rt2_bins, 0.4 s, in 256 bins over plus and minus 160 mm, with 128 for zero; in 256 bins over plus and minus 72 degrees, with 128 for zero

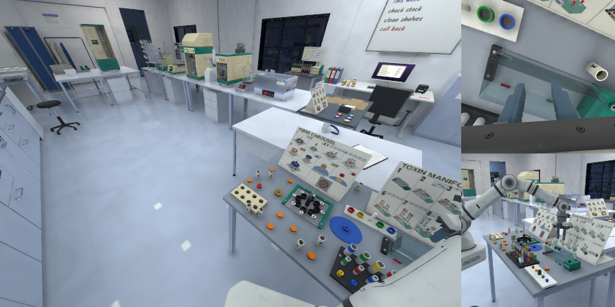R 479 -506 143, 0 1 -100, -3 -100 -1, 34. Base. Camera 7 174 746, 77 22 -60, 28 -96 0

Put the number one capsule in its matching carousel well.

0 116 63 104 128 128 127 176 128 128 128
